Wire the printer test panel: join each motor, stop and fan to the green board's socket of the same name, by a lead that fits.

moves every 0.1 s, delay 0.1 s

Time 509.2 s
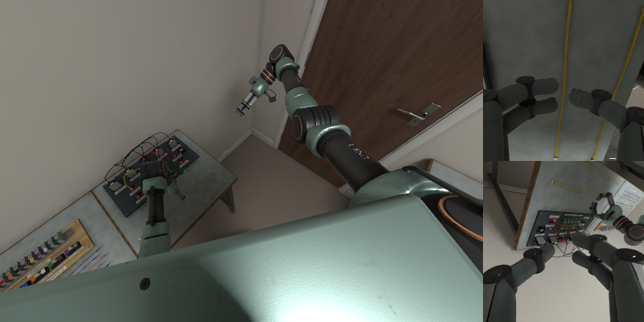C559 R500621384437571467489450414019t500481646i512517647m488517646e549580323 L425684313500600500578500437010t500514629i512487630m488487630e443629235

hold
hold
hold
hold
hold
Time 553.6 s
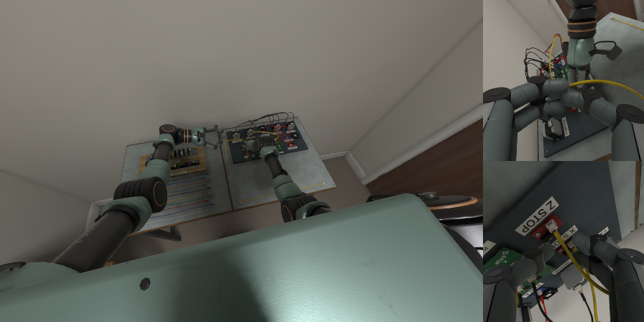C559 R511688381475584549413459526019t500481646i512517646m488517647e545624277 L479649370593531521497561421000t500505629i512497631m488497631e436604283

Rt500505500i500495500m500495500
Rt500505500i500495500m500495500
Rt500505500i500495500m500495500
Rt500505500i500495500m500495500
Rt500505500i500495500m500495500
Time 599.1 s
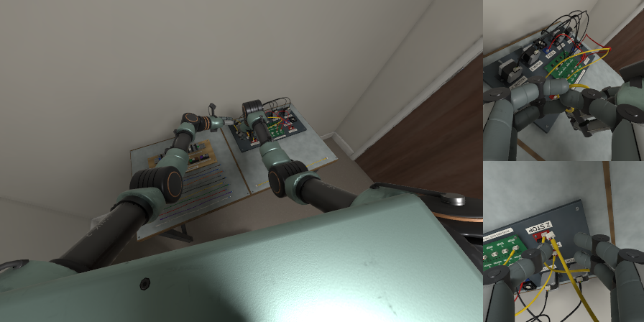C559 R509670388497597523401499490023t500479645i512520646m488520647e535609299 L489649396570547554571456445000t500505630i512497631m488497631e447598288

R501499501
hold
hold
R501497497
R502496496
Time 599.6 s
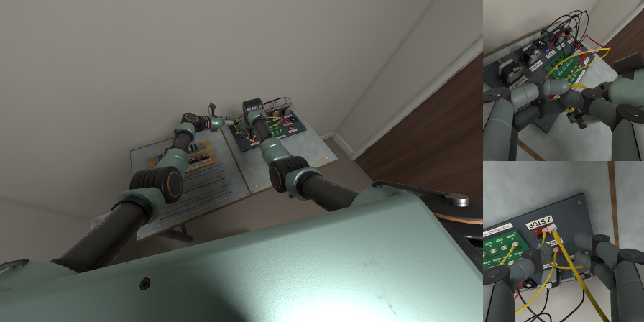C559 R510670391497597523401499490023t500479645i512520646m488520647e536607301 L489649395570547554571456445000t500505630i512497631m488497631e447598287

R502497496
hold
hold
R500498499
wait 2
R500498499
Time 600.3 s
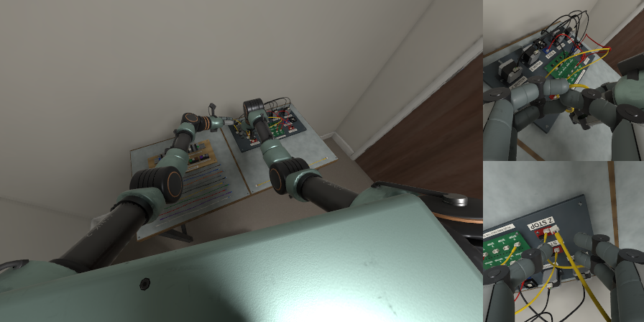C559 R510669390497597523401499490023t500479645i512520646m488520647e536608300 L489649395570547554571456445000t500505630i512497631m488497631e447598287

hold
R500498499
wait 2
Rt500505500i500495500m500495500
hold
Rt500505500m500495500
Rt500505500i500495500m500494500
Rt500505500i500495500m500495500
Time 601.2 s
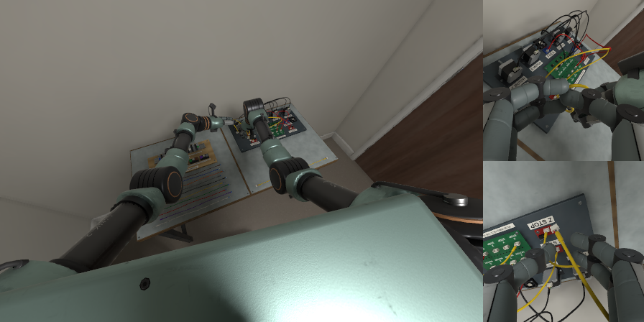C559 R510669390497597523401499490015t500484645i512516646m488515647e536608300 L489649395570547554571456445000t500505630i512497631m488497631e447598287

Rt500505500i500495500m500495500
Rt500505500i500495500m500494500
Rt500505500i500495500m500494500
Rt500505500i500495500m500494500
Rt500505500i500495500m500494500
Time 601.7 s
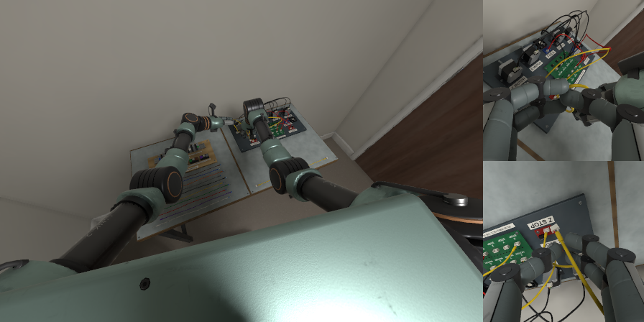C559 R510669390497597523401499490001t500491645i512509647m488508647e536608300 L489649395570547554571456445000t500505630i512497631m488497631e447598287

Rt500505500i500495500m500494500
Rt500505500i500494500
Rt500504499i500496499m500498499
Rt500506497i500494497m500495497
Rt500508496i500493497m500493497
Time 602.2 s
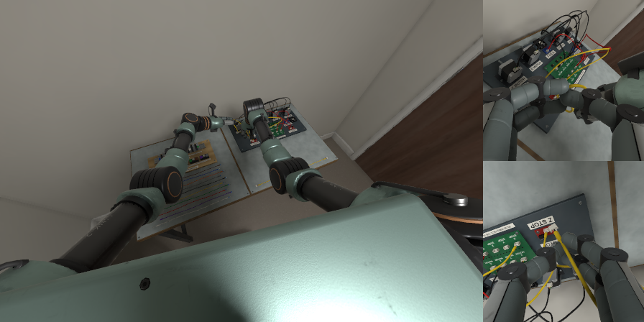C559 R510669390497597523401499490000t500494647i512506648m488503648e536608300 L489649395570547554571456445000t500505630i512497631m488497631e447598287

Rt500506497i500494498m500494498
hold
hold
hold
hold
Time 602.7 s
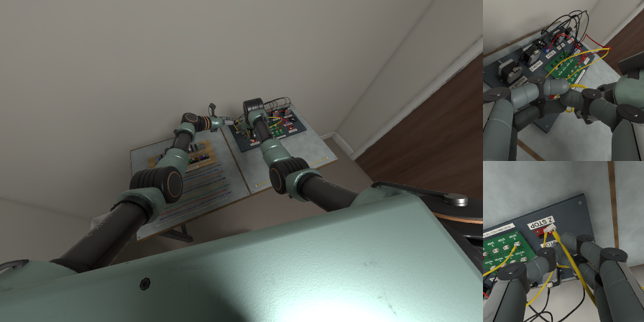C559 R510669390497597523401499490000t500494646i512505648m488502647e536608300 L489649395570547554571456445000t500505629i512497631m488497631e447598287

hold
Rt500505498i500497498m500497498
Rt500499499i500502499m500504499
Rt500492499i500508499m500511499
Rt500489499i500510499m500513499
Rt500489500i500510500m500510500
Rt500495500i500506500
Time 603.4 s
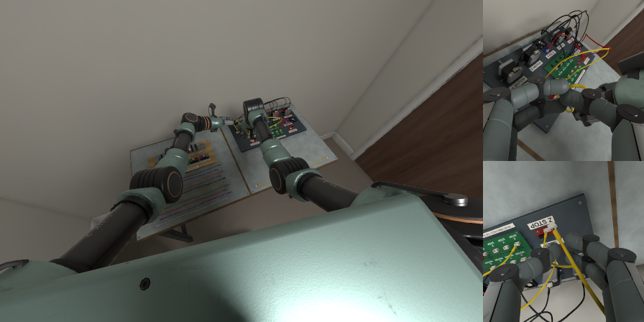C559 R510669390497597523401499490008t500487645i512512646m488511646e536608300 L489649395570547554571456445000t500505630i512497631m488497631e447598287

Ri500502500
hold
hold
hold
hold
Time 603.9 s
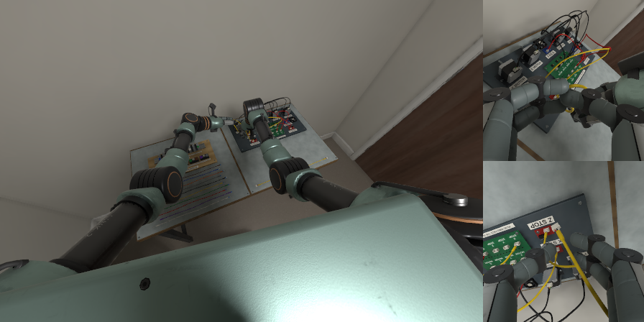C559 R510669390497597523401499490014t500483645i512515646m488515646e536608300 L489649395570547554571456445000t500505630i512497631m488497631e447598287

hold
hold
hold
R499500498
R498502498t500504500i500496500m500496500
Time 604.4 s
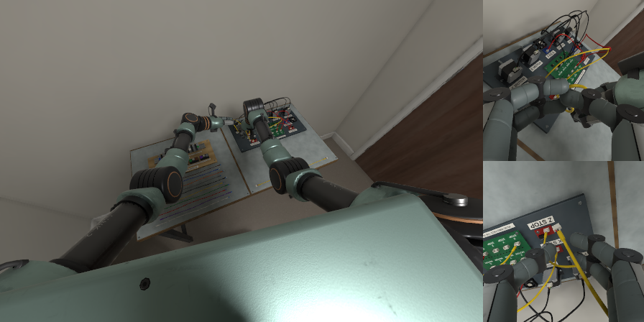C559 R510669390497597523401499490014t500483645i512515646m488515646e536608300 L489649395570547554571456445000t500505630i512497631m488497631e447598287

Rt500505500i500495500
Rm500495500
Rt500505500i500495500m500495500
Rt500505500i500495500m500495500
R500499499t500505500i500495500m500495500
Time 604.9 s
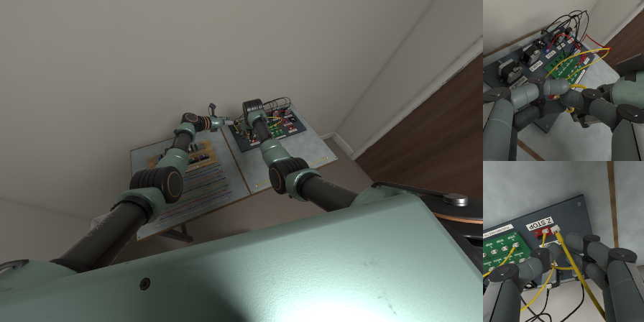C559 R510670390497597523401499490003t500489645i512510647m488509647e536608300 L489649395570547554571456445000t500505630i512497631m488497631e447598287

Rt500505500i500495500m500495500
Rt500503499i500498499m500498499
Rt500506497i500495498m500496498
Rt500506497i500494497m500496498
Rt500505498i500495498m500497499
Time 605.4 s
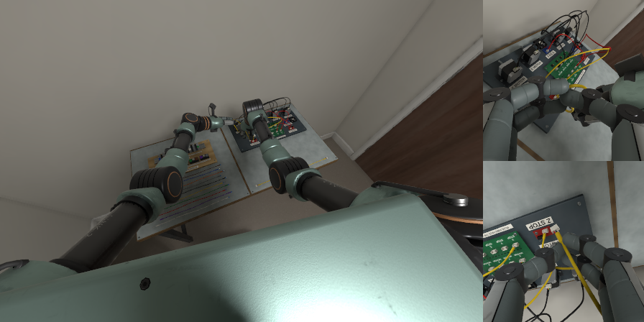C559 R510670390497597523401499490000t500494645i512507647m488504646e536608300 L489649395570547554571456445000t500505630i512497631m488497631e447598287

Rt500503499i500496499m500499500
hold
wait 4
Lt500488490i500510493m500510493
Lt500500496i500498497m500499497
Lt500513500i500485500m500486500
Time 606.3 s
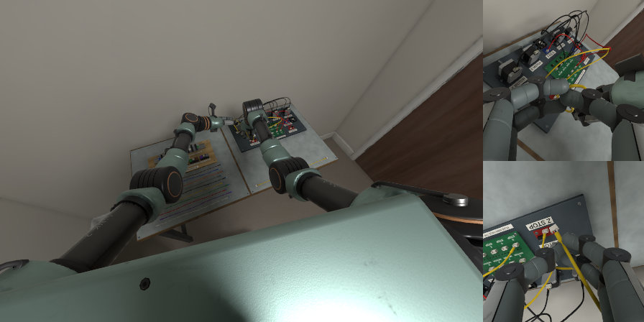C559 R510670390497597523401499490000t500494645i512507647m488504646e536608300 L489649395570547554571456445000t500505629i512497631m488497631e447598287

Lt500519502i500481500m500481500
Lt500521504i500479502m500479502
Lt500511501i500484500m500484500
Lt500503499i500488500m500489499
Li500498500m500499500
